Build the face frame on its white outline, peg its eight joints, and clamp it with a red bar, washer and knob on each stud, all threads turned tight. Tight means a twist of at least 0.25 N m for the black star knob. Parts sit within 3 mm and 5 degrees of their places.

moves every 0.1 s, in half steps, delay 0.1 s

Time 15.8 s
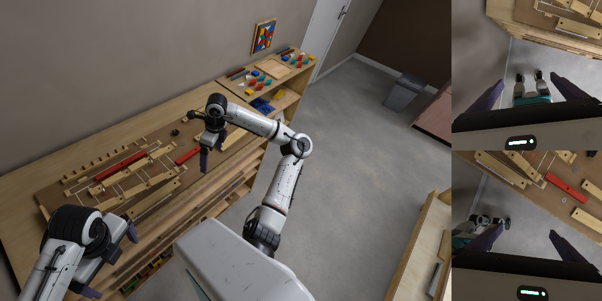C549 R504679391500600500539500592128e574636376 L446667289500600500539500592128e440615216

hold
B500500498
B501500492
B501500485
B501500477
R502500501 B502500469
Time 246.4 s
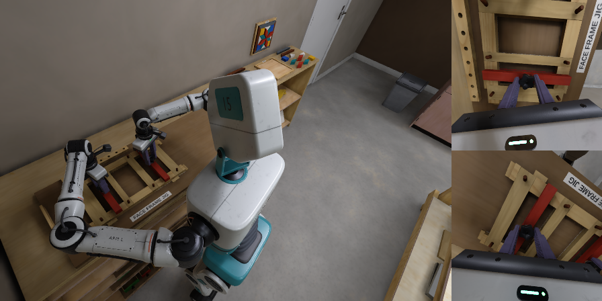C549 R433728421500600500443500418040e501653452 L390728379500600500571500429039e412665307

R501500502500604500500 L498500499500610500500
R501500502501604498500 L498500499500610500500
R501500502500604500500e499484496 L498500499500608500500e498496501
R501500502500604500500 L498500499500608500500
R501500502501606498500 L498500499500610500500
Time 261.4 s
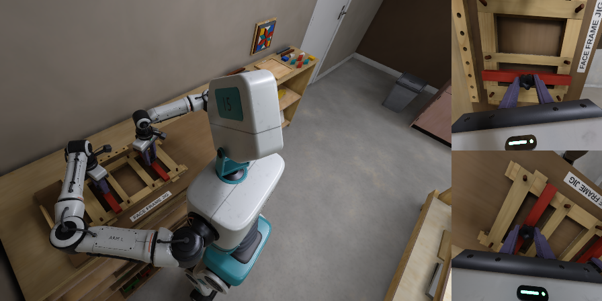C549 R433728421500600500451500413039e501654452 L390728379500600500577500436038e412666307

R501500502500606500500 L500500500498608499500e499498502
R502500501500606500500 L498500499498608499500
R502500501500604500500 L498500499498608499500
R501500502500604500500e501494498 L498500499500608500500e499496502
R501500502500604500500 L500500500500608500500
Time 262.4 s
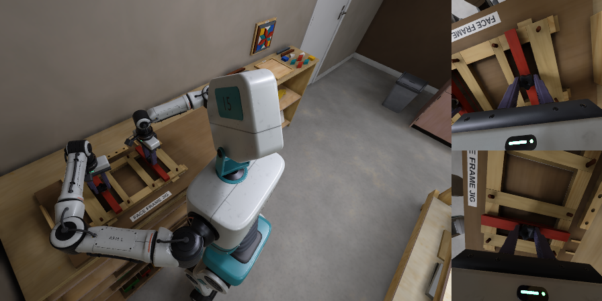C549 R433728421500600500428500570039e501649451 L390728379500600500415500448038e412666307

hold
hold
L500498500
hold
hold
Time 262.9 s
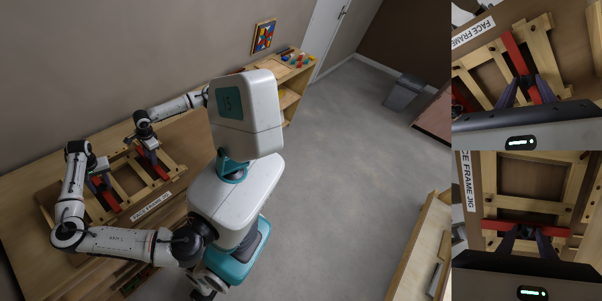C549 R433728421500600500432500573049e501648451 L390728379500600500412500452049e412666307

hold
R501500498500474500500e500502500 L500500500500474500500e499492502
R502500499500444500500 L500500500500446500500
R502500501500418500500 L500500500500418500500
R499500502500400500500 L500502500500398500500
R498500501500392500500e499510502 L500502500498390499500e499498502
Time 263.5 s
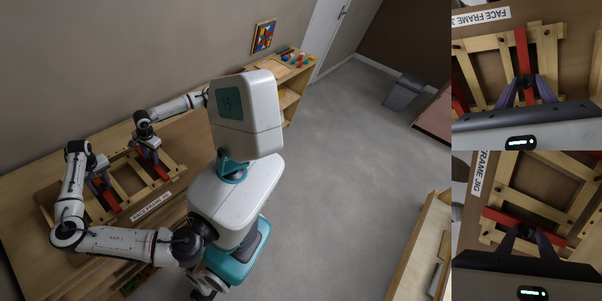C549 R433728421500600500406500533049e501650451 L390728379500600500445500417049e412666307

R500500500500392500500 L500500500498390499500
R500500500500390500500 L500498500499388502500
R500500500500390500500 L500500500499388502500
R500500500500390500500e501506502 L498502499500388500500e500496500
R500502500500390500500 L500500500500388500500
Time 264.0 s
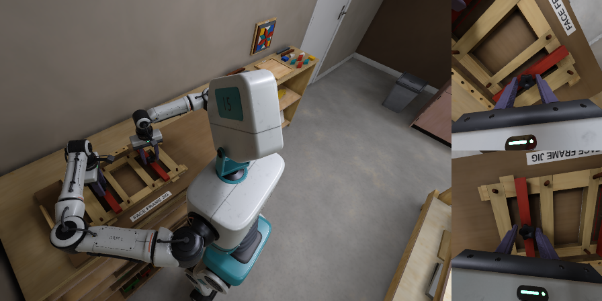C549 R433728421500600500424500435049e501653452 L390728379500600500546500411049e412665308

R501500498500390500500 L500498500500388500500
R501500498500390500500 L500500500500390500500
R500500500500390500500e501506502 L500502500500390500500e500498500
R500500500500390500500 L500500500500388500500
R500500500500390500500 L500498500500388500500
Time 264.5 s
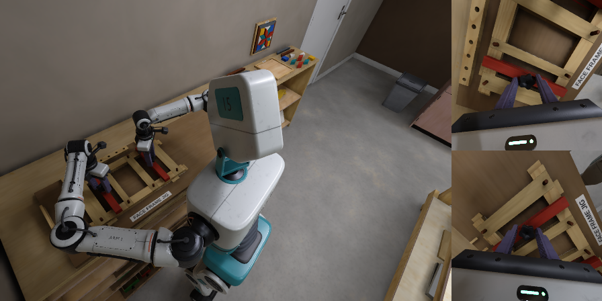C549 R433728421500600500519500402049e501655452 L390728379500600500600500497049e412665308

R500500500498390499500 L500500500500388500500
R500500500498390499500e501506502 L500502500500388500500e500496500
R499500502500392500500 L502500501500388500500
R500500500500392500500 L500498500500388500500
R500500500500390500500 L500500500500390500500
